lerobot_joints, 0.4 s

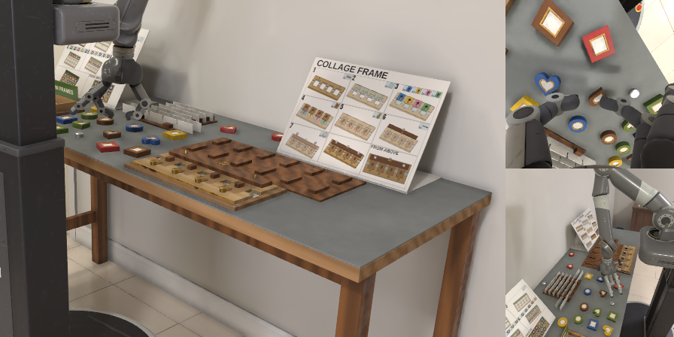R joints 9 52 24 142 64 -21 -172, 323 97 69, -4 5 -100, -60 80 6, 32, tips 0 -29 157, 30 125 156, 0 26 160, -30 124 157. Torso joints 924. Base. Camera -941 -1239 539, 78 54 -32, 58 -81 6
{"j1.pos": 9.1, "j2.pos": 52.2, "j3.pos": 23.6, "j4.pos": 142.0, "j5.pos": 63.7, "j6.pos": -21.0, "j7.pos": -172.5, "grip.pos": 21, "thumb_x.pos": 0.0, "thumb_y.pos": -28.7, "thumb_z.pos": 157.4, "index_x.pos": 30.3, "index_y.pos": 125.2, "index_z.pos": 156.4, "middle_x.pos": 0.0, "middle_y.pos": 26.3, "middle_z.pos": 160.1, "ring_x.pos": -30.3, "ring_y.pos": 124.4, "ring_z.pos": 156.7, "t1.pos": 923.7, "forward.pos": 0.0, "left.pos": 0.0, "turn_left.pos": 0.0}

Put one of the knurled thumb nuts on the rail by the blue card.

{"j1.pos": -13.1, "j2.pos": 49.6, "j3.pos": 15.2, "j4.pos": 141.6, "j5.pos": 50.8, "j6.pos": -12.6, "j7.pos": -172.1, "grip.pos": 21, "thumb_x.pos": 0.0, "thumb_y.pos": -28.6, "thumb_z.pos": 157.4, "index_x.pos": 30.3, "index_y.pos": 125.7, "index_z.pos": 156.4, "middle_x.pos": 0.0, "middle_y.pos": 26.7, "middle_z.pos": 159.6, "ring_x.pos": -30.3, "ring_y.pos": 124.5, "ring_z.pos": 156.7, "t1.pos": 923.4, "forward.pos": 0.0, "left.pos": 0.0, "turn_left.pos": 0.0}
